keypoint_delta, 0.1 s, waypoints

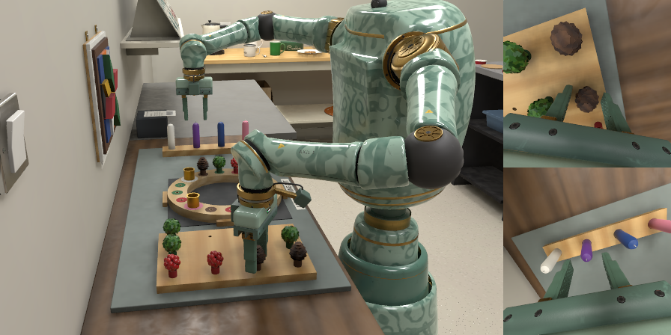R -178 420 1530, 0 100 0, 100 0 7, 48. L 8 506 820, 0 100 0, -35 0 -94, 48. Base. Camera 557, 0 36 93, 100 0 0

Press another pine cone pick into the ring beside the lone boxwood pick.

R500499500500501499500500499 L501500499 B500499500
